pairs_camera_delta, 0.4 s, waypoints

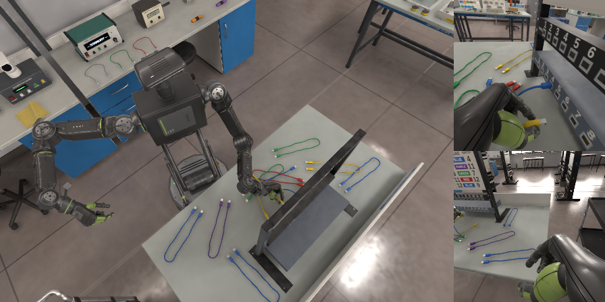R -502 253 1083, 56 3 83, 59 69 -42, 14, tips 15 26 124, 15 67 125, 7 43 74, -10 40 66, -21 39 60. L 265 244 1260, 50 77 40, -72 62 -31, 1, tips 15 -35 125, 16 -57 126, 6 -45 63, -10 -43 56, -22 -42 51. Base. Camera 1322, -6 -49 -87

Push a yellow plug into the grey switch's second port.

R: position x=+0 y=-1 z=+0 rotation rx=-0.1 ry=+0.0 rz=+0.0 grip=+1 thumb thumb_x=+0 thumb_y=+0 thumb_z=+0 index index_x=+0 index_y=+0 index_z=+0 ring ring_x=+0 ring_y=-1 ring_z=+0 little little_x=+1 little_y=+0 little_z=-1 | L: position x=+46 y=-77 z=+9 rotation rx=+0.1 ry=-0.1 rz=-0.1 grip=-1 thumb thumb_x=+1 thumb_y=-10 thumb_z=-3 index index_x=+2 index_y=+11 index_z=-3 middle middle_x=+0 middle_y=+0 middle_z=+0 ring ring_x=+0 ring_y=+0 ring_z=+0 little little_x=+1 little_y=+0 little_z=+1 | base forward=+0 left=+0 turn_left=+0.0
